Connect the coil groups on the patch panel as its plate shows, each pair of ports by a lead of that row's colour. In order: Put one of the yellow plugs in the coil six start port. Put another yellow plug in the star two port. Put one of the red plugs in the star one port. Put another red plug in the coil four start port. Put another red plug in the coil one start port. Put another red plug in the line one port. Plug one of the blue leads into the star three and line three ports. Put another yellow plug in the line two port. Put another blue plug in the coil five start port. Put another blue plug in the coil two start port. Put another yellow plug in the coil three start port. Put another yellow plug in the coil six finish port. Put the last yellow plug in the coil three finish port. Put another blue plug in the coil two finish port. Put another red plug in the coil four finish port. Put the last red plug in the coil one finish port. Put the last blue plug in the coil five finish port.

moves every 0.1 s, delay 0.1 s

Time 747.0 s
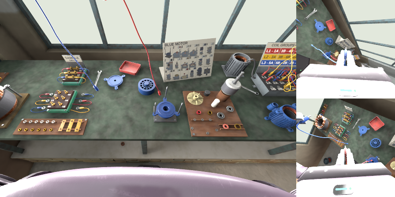C554 R482520341448584513573536558007e571492283 L440509344549566556549425545008e384513256 E502555

R548474502498521499500e513486473 L526496499497498499500
R552483502498520500500e520491476 L529495499497498499500
R553489502498519501500e523496479 L530496499496498498500
R551493501499517501500 L529497499496498498500
R547496501499515501500e521501484 L527496499497498499500
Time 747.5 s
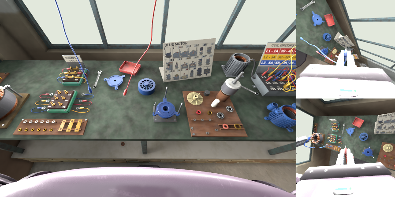C554 R507508343455585528589539524007e580485268 L454507345549569554545427552008e388507260 E502555

R541497501500514501500e518500483 L523496498497498499500
R536496500500512502500e515501486 L521497498498498499500
R531497500500510502500 L518497498498499499500
R526498500500508501500 L515497499498499499500
R521498500500507501500 L512498499
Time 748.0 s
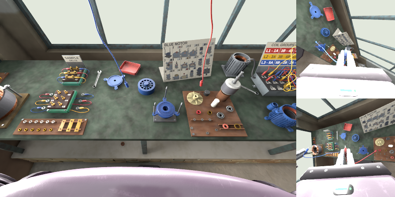C554 R529505344460584538591542502007e590486259 L466506345548571552542429557008e394502263 E502555

R516498500500506501500 L509499499499499500500
R511499499 L506499498
R507499499500502500500 L504499498
hold
hold
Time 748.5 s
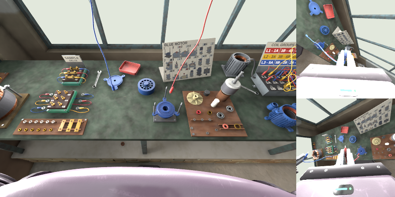C554 R537505344463583541590543494007e593487257 L470505345548571551541430559008e396500265 E502555

L500499499
R500499498
hold
hold
R500500498
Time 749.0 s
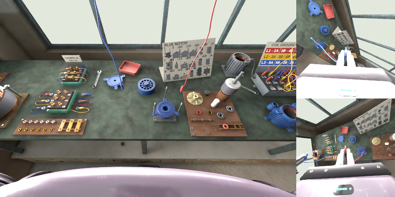C554 R537505344463583541590543493007e593487257 L471505345548571551541430559008e396500265 E502555

L499499498
R500500498
hold
hold
hold
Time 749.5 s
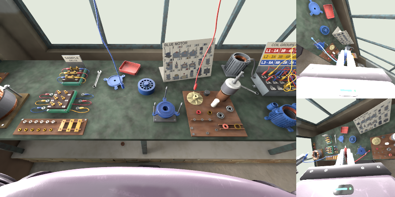C554 R537505344463583541590543493008e594487257 L470505345548571551541430559008e396500265 E502555

hold
hold
hold
hold
hold
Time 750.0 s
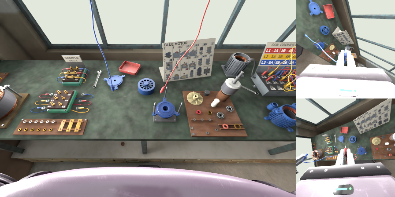C554 R537505344463583541590543493008e594487257 L470505345548571551541430559008e396500265 E502555

hold
hold
hold
hold
hold
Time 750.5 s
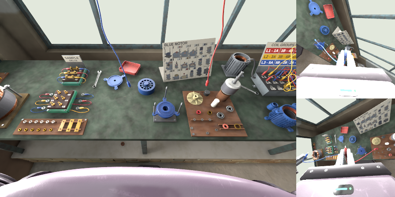C554 R537505344463583541590543493008e594487257 L470505345548571551541430559008e396500265 E502555

hold
hold
B500498500
B500494500
B500489500
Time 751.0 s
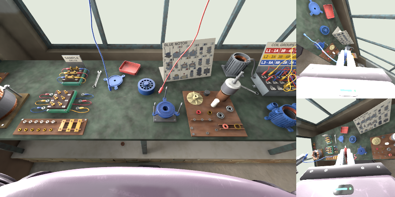C554 R537505344463583541590543493008e595487257 L470505345548571551541430559008e397500265 E502555

B501484500
B501479500
B501474500
B501470500
B501466500
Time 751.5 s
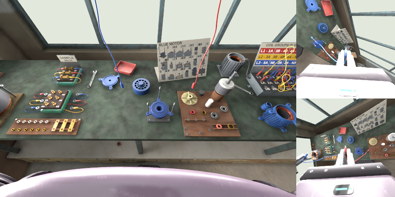C554 R537505344463583541590543493008e594487257 L471505345548571551541430559008e397500265 E502555

B501461500
B502456500
B502453500
B502449500
B502446500
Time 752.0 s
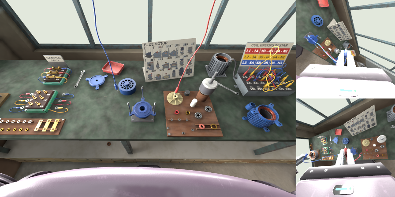C554 R537505344463583541590543493008e594487257 L470505345548571551541430559008e397500265 E502555

B502443500
B502441500
B502438501
B503436501
B503433500
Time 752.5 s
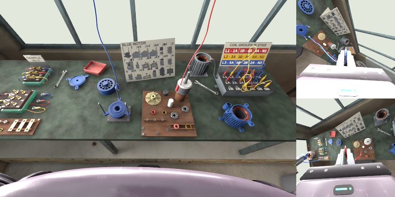C554 R537505344463583541590543493008e594487257 L470505345548571551541430559008e396500265 E502555

B503432500
B502431500
B502431500
B503430500
B503430500
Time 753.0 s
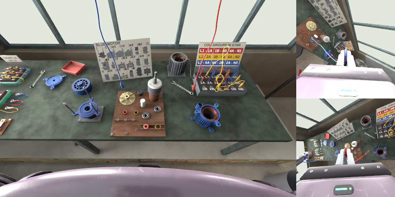C554 R537505344463583541590543493008e594487257 L470505345548571551541430559008e396500265 E502555

B502431500
B502432500
B503433500
B503434500
B502435501
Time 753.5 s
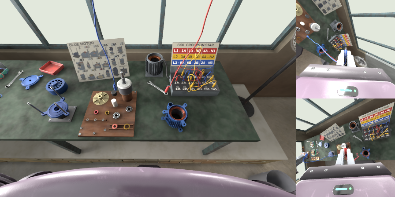C554 R537505344463583541590543493008e594487257 L470505345548571551541430559008e396500265 E502555

B502438501
B502440500
B502443500
L499500499 B502446500
B502450500
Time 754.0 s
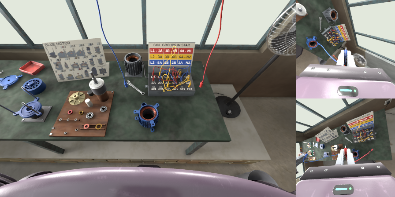C554 R537505344463583541590543493008e593487257 L470505345548571551541430559008e396500265 E502555

B502454500
B502458500
B502462500
B501466500
B501470500
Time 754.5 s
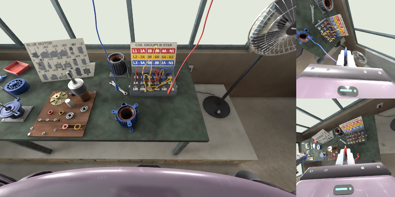C554 R537505344463583541590543493008e593487257 L470505345548571551541430559008e395500265 E502555

B501475500
B501480500
B500485500
B500490500
B500495500
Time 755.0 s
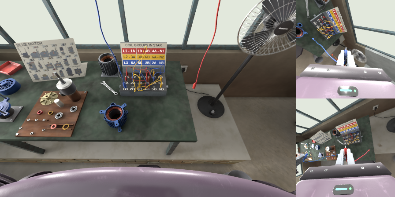C554 R537505344463583541590543493008e593487257 L470505345548571551541430559008e395500265 E502555

hold
hold
hold
hold
hold
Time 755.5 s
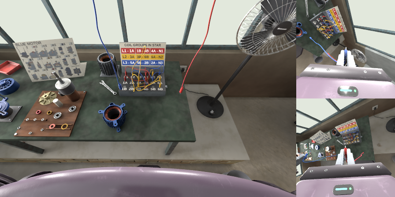C554 R537505344463583541590543493008e594487257 L470505345548571551541430559008e396500265 E502555

hold
hold
hold
hold
hold
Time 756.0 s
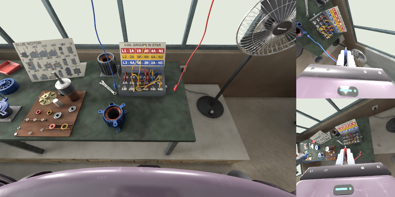C554 R537505344463583541590543493008e594487257 L470505345548571551541430559008e396500265 E502555

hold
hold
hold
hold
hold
